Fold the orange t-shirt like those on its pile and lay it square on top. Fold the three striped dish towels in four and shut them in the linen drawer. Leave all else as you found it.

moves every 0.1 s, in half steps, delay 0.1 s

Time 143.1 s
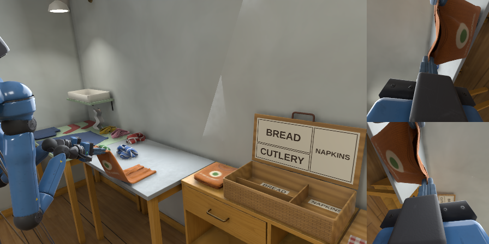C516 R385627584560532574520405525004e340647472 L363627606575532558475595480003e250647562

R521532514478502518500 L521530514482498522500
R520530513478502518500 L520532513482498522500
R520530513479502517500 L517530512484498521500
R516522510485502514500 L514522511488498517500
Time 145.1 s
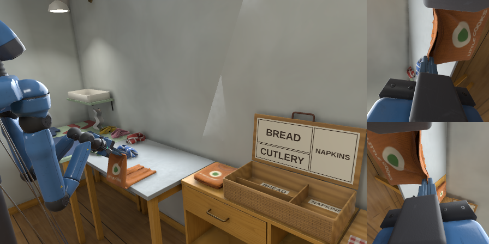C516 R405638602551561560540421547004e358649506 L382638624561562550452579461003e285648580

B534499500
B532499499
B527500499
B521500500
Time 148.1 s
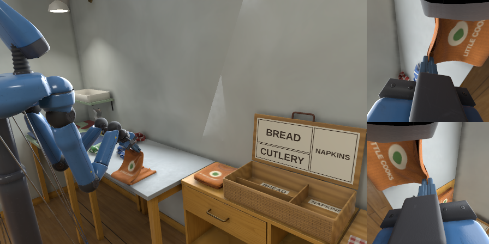C516 R424644620538581545553441561004e378646535 L401644642544581539440559446003e315646599

R518530518478500520500 L515532517481496521500
R521534519478502520500 L518534518479494521500
R521538521478502518500 L519536520478494520500
R521538521479502517500 L519540520480496519500
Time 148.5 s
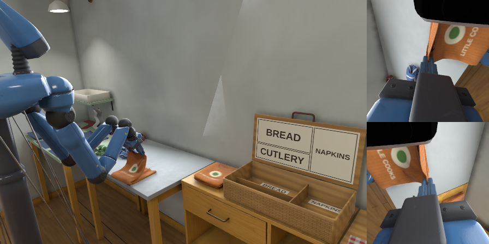C516 R428652625525592530560461569004e385642547 L405652647528592527434539436003e327641605

R521538519480502519500 L517540521482496518500
R521540519480502519500 L519538520482494518500
R519540520479502517500 L518540518480496519500
R518540518479502517500 L518540518480496519500
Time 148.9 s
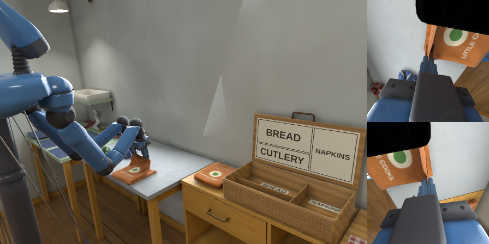C516 R433662630511599512566484573004e393634559 L410662652511599512433517428003e338634613

R518540518480502519500 L516540519480498519500
R517540516480500519500 L515540517480500519500
R515540517480500519500 L516540514478500520500
R514540515480500519500 L514538515478498520500
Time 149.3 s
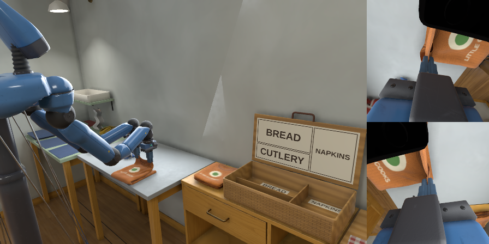C516 R437671634496600496567506574004e401623569 L413671656496600496432494426003e348624621

R512532512483500515500 L511532513485498514500
R505520506489500510500 L505522506489500510500
R501508502496500504500 L501508502
hold
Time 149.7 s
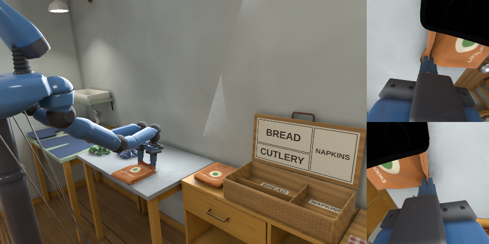C516 R440678636486598484566521572004e407613577 L416678658486598484434479427003e355614627

hold
hold
hold
R503504501 L501504502498500501500
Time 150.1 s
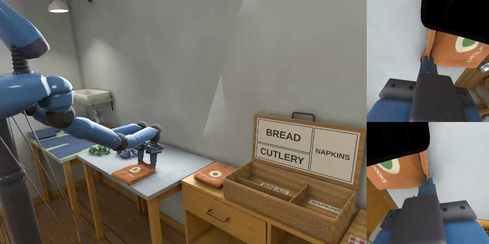C516 R440677636486598485566521572004e407613577 L415677658486598485434479427003e355614627

R503508501498500501500 L502508504
R504508503 L503508505498500501500
R504504503499500503514 L503506505498500501515
R503502501
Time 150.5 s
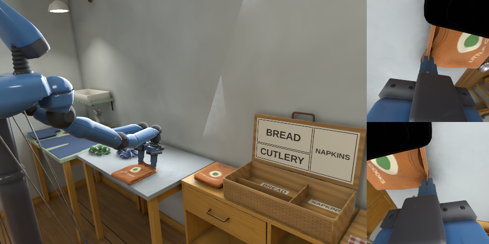C516 R440679637485598484566522572004e408610579 L416679659485597483434478428003e357611628

hold
hold
hold
hold
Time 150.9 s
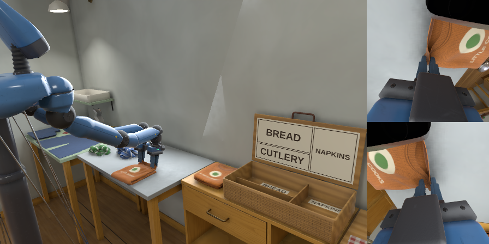C516 R441679637485597484566523572018e408609579 L416679659485597483434478428018e357611629

R500500500
hold
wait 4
R506498508501500497500 L508500507502500499500
R515498517504500496503 L517498516505500497503
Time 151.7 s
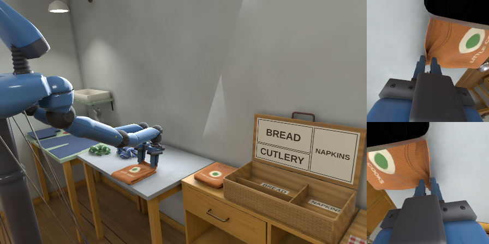C516 R441679637485598484566522572018e409608580 L417679660486598484434478428018e357610629

R524496526509500491500 L523494524510500493500
R529490528513500487508 L526490530513500487508
R523478524515498486500 L521478525515500486500
R514468515515498486513 L513468518515500486514
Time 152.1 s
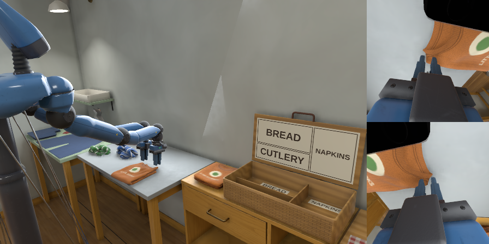C516 R446678642492599491567512574025e410606581 L422678665492599491433488426024e358608630

R505460506517500485500 L505462506517502485500
R498460496517498485505 L496460497517502485505
R492462488516498488500 L489460492515502486500
R488464486516498488504 L486464489515502486504
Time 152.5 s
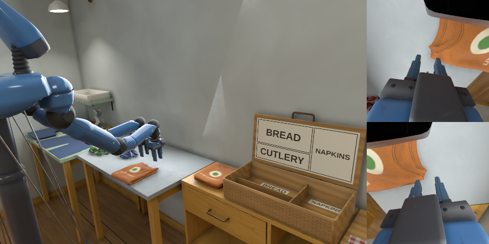C516 R447668643505600506566493575037e403620572 L422668666505600505432507427037e350621623

R485468483513498487500 L484468486513502487500
R483470479512498488503 L481470480513502489503
R480472478511498490500 L478472478511502490500
R479476477510498493500 L478476478509502491500
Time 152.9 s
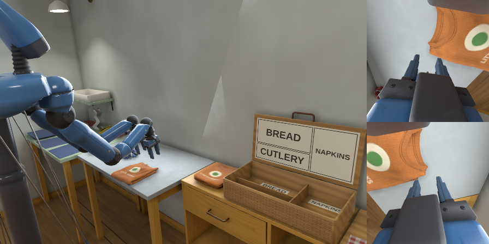C516 R443661639514598516563479574044e397629564 L418661662515598515432521429044e342629617

R484482481506500495500 L482484482506502495500
R488488486503500496500 L488490488504502498500
L494494496502500499500
hold
